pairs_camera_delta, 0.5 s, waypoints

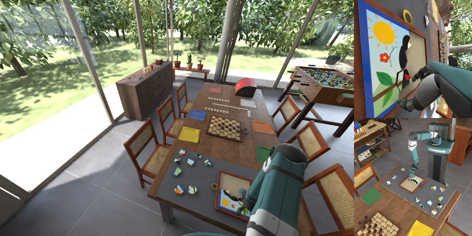R 459 540 843, 53 75 41, -9 -43 90, 36, tips 15 12 124, 15 82 126, 6 44 73. Base. Camera 1744, 0 -80 -61

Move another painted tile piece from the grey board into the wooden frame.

position x=-5 y=+4 z=-6 rotation rx=-0.4 ry=-0.4 rz=-0.1 thumb thumb_x=+0 thumb_y=+0 thumb_z=+0 index index_x=+0 index_y=+1 index_z=+0 middle middle_x=+0 middle_y=+0 middle_z=+0
